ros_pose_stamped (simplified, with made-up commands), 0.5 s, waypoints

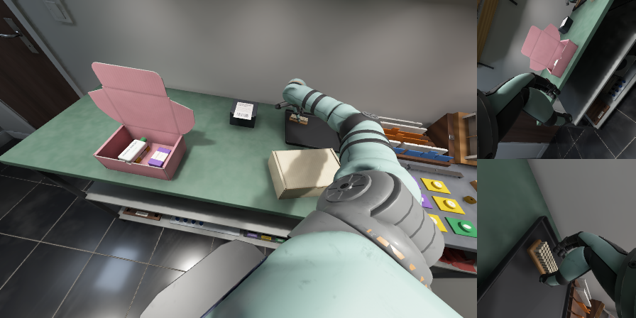R 442 -706 35, -39 -26 -89, 56 -83 0, 50, tips 13 8 105, 18 71 105, 3 71 105. L 356 367 173, 27 -2 -96, -57 81 -17, 43, tips 12 -11 104, 18 -67 105, 3 -67 105. Base. Head -36 47. Camera 119 -48 514, 45 -40 -79, -59 -80 7
right_pose: {position: {x: 0.4418, y: -0.7058, z: 0.0350}, orientation: {x: 0.929, y: 0.284, z: -0.229, w: 0.069}}
right_gripper: {position: 0.0501}
right_thumb: {thumb_x: 0.0127, thumb_y: 0.0082, thumb_z: 0.1047}
right_index: {index_x: 0.0177, index_y: 0.0708, index_z: 0.1052}
right_middle: {middle_x: 0.0034, middle_y: 0.0709, middle_z: 0.1049}
left_pose: {position: {x: 0.3563, y: 0.3667, z: 0.1733}, orientation: {x: -0.307, y: 0.942, z: -0.049, w: 0.125}}
left_gripper: {position: 0.0435}
left_thumb: {thumb_x: 0.0124, thumb_y: -0.0112, thumb_z: 0.1042}
left_index: {index_x: 0.0175, index_y: -0.0671, index_z: 0.1054}
left_middle: {middle_x: 0.0032, middle_y: -0.0674, middle_z: 0.1055}
base: {forward: 0.0000, left: 0.0000, turn_left: 0.000}
head: {pan: -0.636, tilt: 0.821}

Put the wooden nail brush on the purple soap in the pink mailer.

right_pose: {position: {x: 0.4414, y: -0.7056, z: 0.0191}, orientation: {x: 0.927, y: 0.285, z: -0.233, w: 0.069}}
right_gripper: {position: 0.0355}
right_thumb: {thumb_x: 0.0128, thumb_y: 0.0153, thumb_z: 0.1042}
right_index: {index_x: 0.0177, index_y: 0.0645, index_z: 0.1052}
right_middle: {middle_x: 0.0033, middle_y: 0.0660, middle_z: 0.1049}
left_pose: {position: {x: 0.3556, y: 0.3666, z: 0.1736}, orientation: {x: -0.307, y: 0.942, z: -0.049, w: 0.125}}
left_gripper: {position: 0.0437}
left_thumb: {thumb_x: 0.0126, thumb_y: -0.0110, thumb_z: 0.1042}
left_index: {index_x: 0.0175, index_y: -0.0673, index_z: 0.1054}
left_middle: {middle_x: 0.0032, middle_y: -0.0674, middle_z: 0.1054}
base: {forward: 0.0000, left: 0.0001, turn_left: 0.000}
head: {pan: -0.634, tilt: 0.821}
